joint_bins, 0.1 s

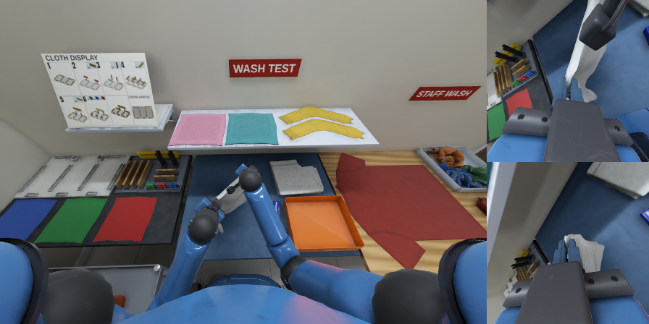R joints -30 10 115 -18 -85 66, 562 -13 1069, 68 5 -73, -47 -74 -48, 7. L joints -31 -17 144 -23 -89 -18, 408 121 1070, 68 5 -73, -46 -74 -49, 9. Torso joints 766. Base. Head 0 50. Camera 107 0 1688, 64 0 -77, 0 -100 0

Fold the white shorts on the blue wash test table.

130 123 133 129 133 137 18 126 130 126 123 129 118 15 128 128 128 128 128 128
